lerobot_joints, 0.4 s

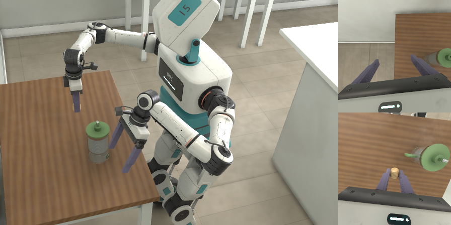R joints 96 34 -82 89 -86 102 -113, 500 -170 1009, 0 0 -100, 21 98 0, 33. L joints 101 56 -74 116 -94 99 59, 478 241 1090, 41 0 -91, 0 -100 0, 116. Torso joints 350. Base. Camera 892 1199 2244, -40 -63 -66, -88 47 8
{"right_j1.pos": 95.9, "right_j2.pos": 34.2, "right_j3.pos": -81.7, "right_j4.pos": 88.7, "right_j5.pos": -85.5, "right_j6.pos": 101.8, "right_j7.pos": -112.7, "right_grip.pos": 25, "left_j1.pos": 101.4, "left_j2.pos": 55.6, "left_j3.pos": -73.5, "left_j4.pos": 116.1, "left_j5.pos": -93.9, "left_j6.pos": 98.5, "left_j7.pos": 59.2, "left_grip.pos": 91, "t1.pos": 349.9, "forward.pos": 0.0, "left.pos": 0.0, "turn_left.pos": 0.0}

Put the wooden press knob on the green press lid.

{"right_j1.pos": 101.3, "right_j2.pos": 28.0, "right_j3.pos": -83.8, "right_j4.pos": 87.3, "right_j5.pos": -80.7, "right_j6.pos": 102.0, "right_j7.pos": -123.7, "right_grip.pos": 18, "left_j1.pos": 101.5, "left_j2.pos": 55.6, "left_j3.pos": -73.5, "left_j4.pos": 116.1, "left_j5.pos": -93.9, "left_j6.pos": 98.5, "left_j7.pos": 59.2, "left_grip.pos": 91, "t1.pos": 349.5, "forward.pos": 0.0, "left.pos": 0.0, "turn_left.pos": 0.0}
